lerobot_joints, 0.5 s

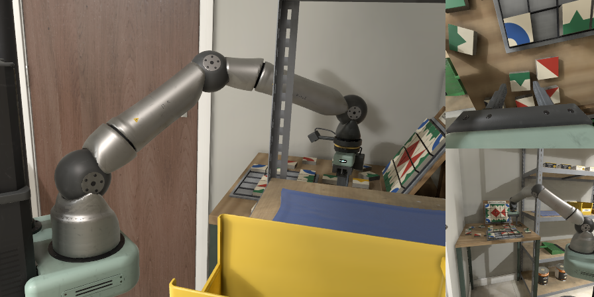R joints -3 51 -43 69 34 72 19, 642 -214 38, 0 0 -100, 85 53 0, 56. Torso joints 405. Base. Camera -231 -885 443, 56 78 -27, 82 -58 3
{"j1.pos": -3.0, "j2.pos": 51.4, "j3.pos": -42.8, "j4.pos": 69.2, "j5.pos": 34.2, "j6.pos": 71.7, "j7.pos": 19.0, "grip.pos": 51, "t1.pos": 405.1, "forward.pos": 0.0, "left.pos": 0.0, "turn_left.pos": 0.0}

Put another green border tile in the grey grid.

{"j1.pos": -3.9, "j2.pos": 52.6, "j3.pos": -44.0, "j4.pos": 70.5, "j5.pos": 36.2, "j6.pos": 70.2, "j7.pos": 17.7, "grip.pos": 51, "t1.pos": 404.8, "forward.pos": -0.1, "left.pos": 0.1, "turn_left.pos": 0.0}
